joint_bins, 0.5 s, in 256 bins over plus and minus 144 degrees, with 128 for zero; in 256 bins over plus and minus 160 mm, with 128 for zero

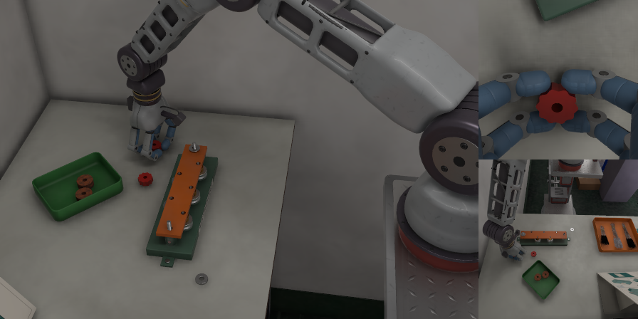R joints 29 66 75 0 39 -100, 818 -324 9, 0 0 -100, 33 94 0, 8, tips 18 -13 130, 18 11 130, -18 9 129, -18 -10 129. Torso joints 506. Base. Camera 441 735 972, 13 -73 -67, -99 -16 -2

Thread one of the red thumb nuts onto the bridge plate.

129 117 142 128 125 91 0 128 129 128 128 127 128 128 127 128 128 129 128 128 128 128 128
